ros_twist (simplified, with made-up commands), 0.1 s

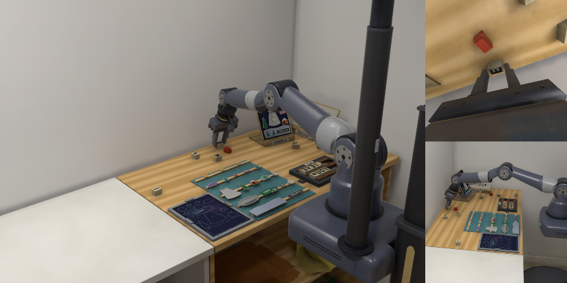R 812 -117 29, 34 -3 -94, 11 99 1, 37. Base. Camera -676 1090 844, 72 -57 -39, -62 -78 -1

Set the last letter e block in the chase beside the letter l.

twist: {linear: {x: 0.000, y: 0.000, z: 0.000}, angular: {x: 0.00, y: 0.00, z: 0.00}}
gripper: {position: 0.020}
cmd_vel: {linear: {x: 0.000, y: 0.000}, angular: {z: 0.00}}
